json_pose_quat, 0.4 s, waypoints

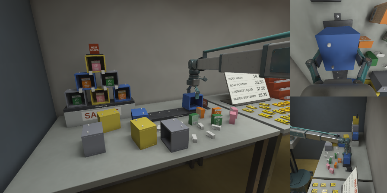R 889 -175 115, 0 0 -100, -100 0 0, 85. Base. Camera 77 427 400, 92 -28 -27, -30 -95 -4
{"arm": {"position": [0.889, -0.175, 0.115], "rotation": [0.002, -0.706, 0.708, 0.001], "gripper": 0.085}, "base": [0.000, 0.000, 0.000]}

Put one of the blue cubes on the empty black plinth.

{"arm": {"position": [0.890, -0.175, 0.104], "rotation": [0.001, -0.705, 0.709, 0.001], "gripper": 0.079}}
